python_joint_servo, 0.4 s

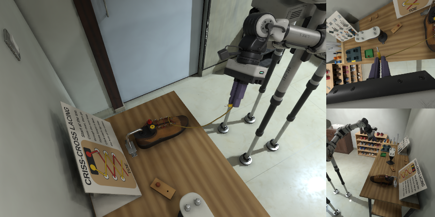R joints -100 110 62 105 91 90 -14, 637 358 1209, 43 39 -82, 15 -92 -36, 6. Torso joints 635. Camera 981 686 1734, -20 -59 -78, -92 39 -6
arm.servo_j([-1.741, 1.919, 1.075, 1.840, 1.584, 1.564, -0.252])
arm.gripper.move(0.006)
torso.move(0.635)

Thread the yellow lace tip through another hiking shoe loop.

arm.servo_j([-1.739, 1.920, 1.077, 1.839, 1.585, 1.565, -0.253])
arm.gripper.move(0.000)
